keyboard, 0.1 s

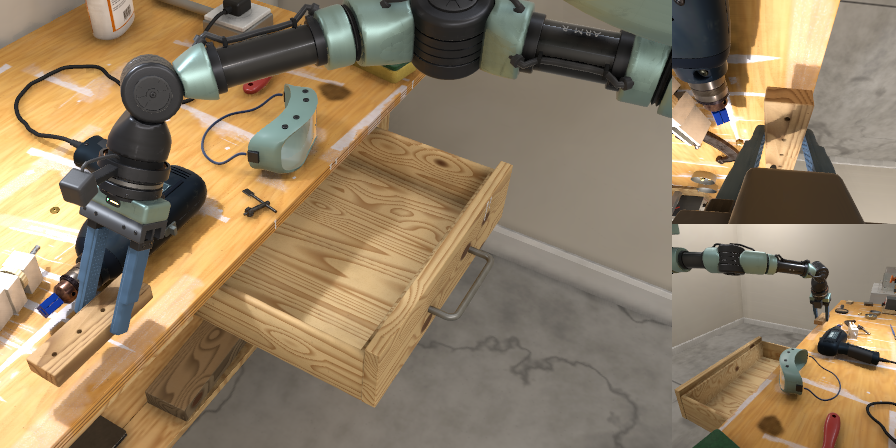R -234 621 527, -26 87 -42, 86 0 -52, 39. Camera 1522, 1 68 73, 100 -2 0

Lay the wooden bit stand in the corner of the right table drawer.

> d16 w15 x39
